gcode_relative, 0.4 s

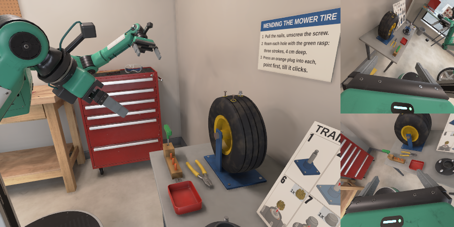R 306 -486 358, 66 32 -68, 24 -95 -21, 110. L 673 30 427, -12 -80 -58, -97 -2 23, 110. Base. Camera 191 -974 483, 48 82 -32, 85 -52 -6

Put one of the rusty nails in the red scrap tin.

T1 G91 G1 X3.3 Y-1.5 Z-1.1 A0.0 B0.1 C0.0 S110.0
T2 G91 G1 X3.3 Y-1.1 Z-2.0
M100 (base) 78.0 -42.0 -7.0
